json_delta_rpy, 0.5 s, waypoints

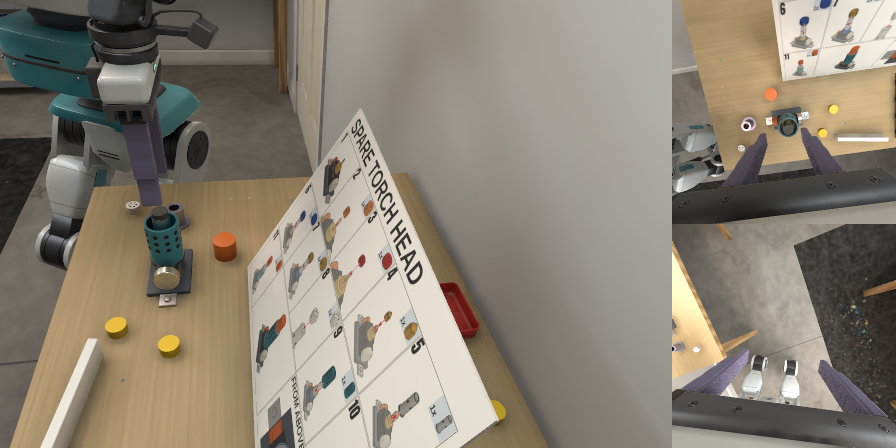R 439 -30 279, 0 0 -100, 0 -100 0, 128. L 430 453 163, -1 0 -100, 88 48 -1, 62. Base. Camera 880 829 547, -75 -21 -63, -32 95 6

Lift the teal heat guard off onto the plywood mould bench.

{"right": {"position": {"x": -0.1, "y": 0.1, "z": 0.1}, "rotation": {"roll": 0.0, "pitch": 0.1, "yaw": 0.0}}, "left": {"position": {"x": 8.3, "y": 5.0, "z": -75.0}, "rotation": {"roll": 0.2, "pitch": -0.4, "yaw": 0.1}}, "base": {"forward": 0.0, "left": -0.1, "turn_left": 0.0}}
